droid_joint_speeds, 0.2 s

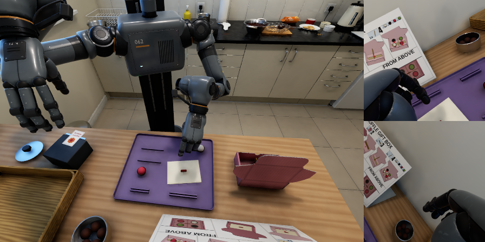R joints 53 78 -13 119 78 -98 46, 538 -280 1239, 0 0 -100, 100 0 0, 96, tips 17 -13 122, 29 106 123, 6 107 125, -18 107 121. L joints 30 21 -31 117 26 -86 37, 555 9 983, -2 -21 -98, -94 33 -5, 27, tips 17 -16 124, 26 -76 125, 6 -44 75, -13 -40 66. Torso joints 656. Camera 884 -88 1481, -66 18 -73, 27 96 -1

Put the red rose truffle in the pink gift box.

[0.00, 0.00, 0.00, 0.00, 0.00, 0.00, 0.00, 0.00, 0.000, 0.000, 0.000, 0.000, 0.000, 0.000, 0.000, 0.000, 0.000, 0.000, 0.000, 0.000, 0.56, -0.30, -0.27, -0.74, 0.49, 0.29, -0.58, 0.69, -0.001, 0.011, 0.000, 0.000, 0.000, 0.000, 0.000, 0.000, 0.000, 0.000, 0.000, 0.000, 0.000]
